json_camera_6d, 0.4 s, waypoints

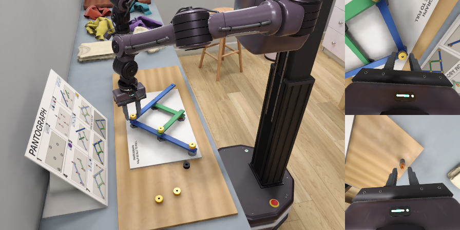R -221 -274 1384, 3 78 63, -77 -38 51, 29. L -152 -1 1095, 3 77 63, -88 32 -34, 37. Base. Camera 1541, -3 -77 -63
{"right": {"position": [-0.221, -0.274, 1.384], "rotation": [-0.632, 0.503, -0.589, -0.774, -0.380, 0.506], "gripper": 0.029}, "left": {"position": [-0.152, -0.001, 1.095], "rotation": [0.467, 0.548, -0.694, -0.884, 0.318, -0.343], "gripper": 0.037}, "base": [0.000, 0.000, 0.000]}

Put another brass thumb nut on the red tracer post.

{"right": {"position": [-0.221, -0.274, 1.384], "rotation": [-0.632, 0.504, -0.589, -0.774, -0.380, 0.506], "gripper": 0.029}, "left": {"position": [-0.152, -0.003, 1.092], "rotation": [0.936, 0.196, -0.292, -0.350, 0.604, -0.716], "gripper": 0.037}, "base": [0.000, 0.000, 0.000]}
